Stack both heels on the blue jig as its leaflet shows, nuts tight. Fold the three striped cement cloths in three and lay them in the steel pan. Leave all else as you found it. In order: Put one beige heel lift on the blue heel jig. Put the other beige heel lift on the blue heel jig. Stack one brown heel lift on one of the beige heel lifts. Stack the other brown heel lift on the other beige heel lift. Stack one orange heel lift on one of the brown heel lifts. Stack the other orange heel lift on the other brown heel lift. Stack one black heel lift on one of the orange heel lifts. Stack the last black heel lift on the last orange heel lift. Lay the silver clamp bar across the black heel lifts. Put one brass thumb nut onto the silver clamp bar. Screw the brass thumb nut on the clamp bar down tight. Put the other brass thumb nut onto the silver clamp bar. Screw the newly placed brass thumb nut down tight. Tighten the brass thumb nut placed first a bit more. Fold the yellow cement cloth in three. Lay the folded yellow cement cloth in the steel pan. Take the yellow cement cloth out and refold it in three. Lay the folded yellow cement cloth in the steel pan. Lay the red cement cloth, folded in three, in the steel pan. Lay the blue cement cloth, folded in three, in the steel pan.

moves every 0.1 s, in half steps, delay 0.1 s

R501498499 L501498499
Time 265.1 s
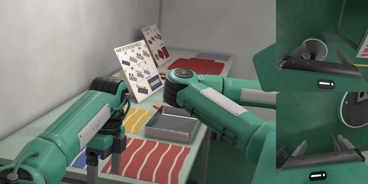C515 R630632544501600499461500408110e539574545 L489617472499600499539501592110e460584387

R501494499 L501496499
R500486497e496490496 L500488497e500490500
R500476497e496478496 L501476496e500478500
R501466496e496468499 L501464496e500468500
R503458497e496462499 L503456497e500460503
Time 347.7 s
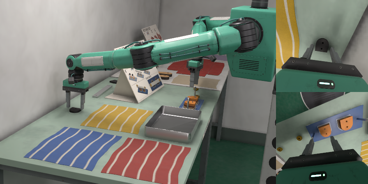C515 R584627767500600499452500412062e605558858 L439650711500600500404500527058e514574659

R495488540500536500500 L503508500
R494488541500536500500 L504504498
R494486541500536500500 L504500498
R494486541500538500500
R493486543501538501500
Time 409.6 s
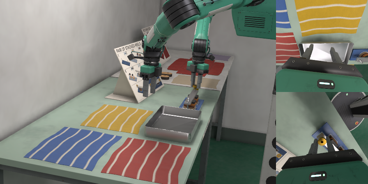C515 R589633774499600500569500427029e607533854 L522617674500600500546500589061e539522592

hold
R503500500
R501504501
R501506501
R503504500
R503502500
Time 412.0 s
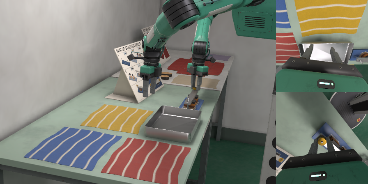C515 R589635774500600500554500416029e611538854 L522618674500600500546500589061e539523592

R502504504499588501500
R502504504499588501500
R502504504500588500500
R503504506500590500500
R503504506500590500500
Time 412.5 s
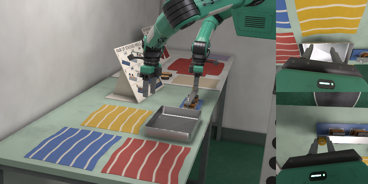C515 R589635773500600500477500403029e621547855 L522618674500600500546500589061e539522592

R503504506500590500500
R504504507500590500500e532526498
R503504508500590500500
R503504508500590500500
R505504510501590501500
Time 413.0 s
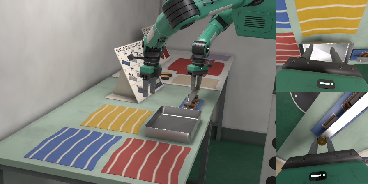C515 R588635773500600500418500443029e628553854 L522618674500600500546500589061e539522592

R505504510501590501500
R506504508500588500500
R506504508500572500500
R507504510503552500500
R507504510503528500500
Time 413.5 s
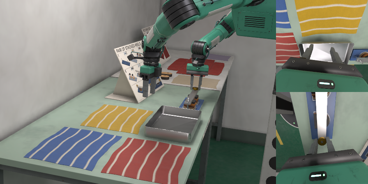C515 R588635773499600499402500520029e637562851 L522618674500600500546500589061e539522592

hold
hold
R506504505
R504504501
hold
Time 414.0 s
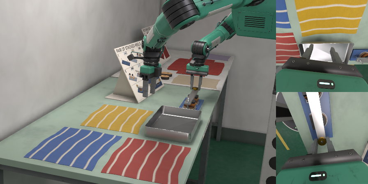C515 R588635773499600499404499528029e637562851 L522618674500600500546500589061e539522592

hold
R504504501
hold
R504504501500504500500
R504504501500520500500
R504504501500542500500
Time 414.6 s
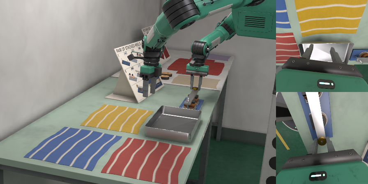C515 R588635773499600500405499531029e638563851 L522618675500600500546500589061e539522592

R503504503500568500500
R503504503500588500500
R503504503500596500500
R503504503500596500500
R502504504500598500500
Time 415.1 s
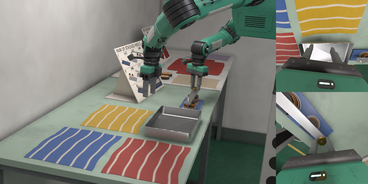C515 R588635773500600500448500585029e646570846 L522618674500600500546500589061e539522592

R503504506499598501500
R503506506499598501500
R504506507500598500500
R504506507500598500500
R504506507501598499500
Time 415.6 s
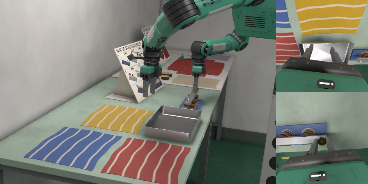C515 R587635773499600499534501594029e656579838 L522618674500600500546500589061e539522592

R506506508501598499500
R507506507500598500500
R509506508503598500500e523518475
R509506508501596499500e507506493
R509506508501578499500e503500500
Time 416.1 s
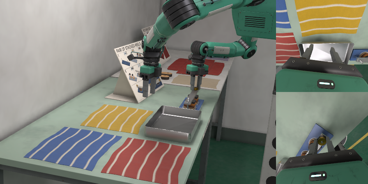C515 R587635773499600500595501533029e662585831 L522618674500600500546500589061e539523592

R509506508501558499500e507506493
R509506508501532499500
hold
hold
hold
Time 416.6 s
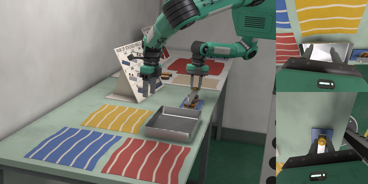C515 R588635773499600499600501498029e663586829 L522618674500600500546500589061e539523592

R507504507501500499509
R507504504501500499513
R504502501e492498503
R500498497e482494508
R498496496e481492512
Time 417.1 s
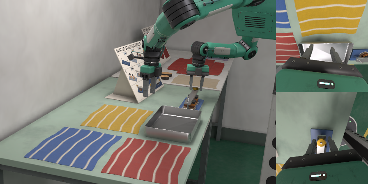C515 R588635773500600500600500498042e663585830 L522617675500600500547500589061e539523592

R498498496e485492510
Re489494506
R503498500
hold
hold
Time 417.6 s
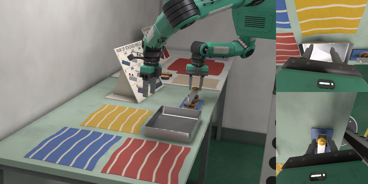C515 R588635773500600500600500498042e660584832 L522618675500600500546500589061e539522592

hold
R503500500500482500500
R501500501500458500500
R500498503500432500500
R501498501500414500500
R501498499500406500500
